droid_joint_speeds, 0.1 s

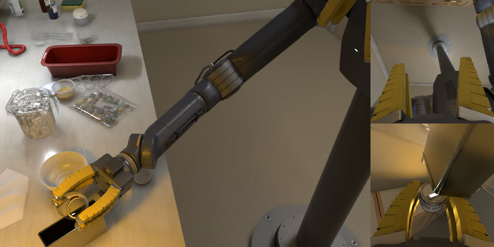R joints 57 2 -47 46 41 7 -21, 935 44 144, 86 49 11, -46 85 -25, 52. L joints 125 31 -78 120 -91 122 -131, 351 102 431, 0 0 -100, -8 -100 0, 110. Camera 883 523 789, -30 -66 -69, -91 41 0

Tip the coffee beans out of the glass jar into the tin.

[0.00, 0.00, 0.00, 0.00, 0.00, 0.00, 0.00, 0.62, 0.00, 0.00, 0.00, 0.00, 0.00, 0.00, 0.00, 0.00]
